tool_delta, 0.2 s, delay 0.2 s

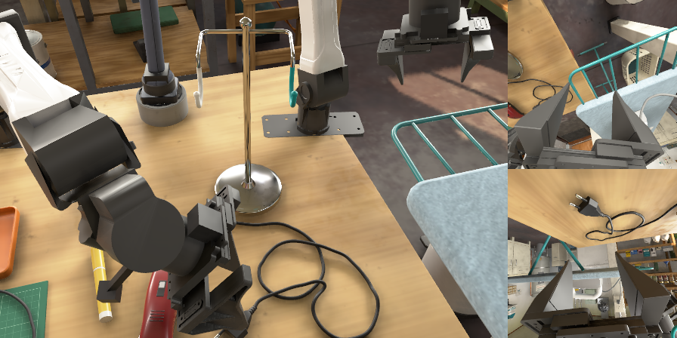R -24 467 256, 77 64 6, -13 7 99, 75. L 248 347 526, 19 96 -21, 93 -24 -27, 75. Camera 1288, 0 71 70, 100 0 0

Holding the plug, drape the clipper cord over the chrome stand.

R550507545501517507500 L500500500
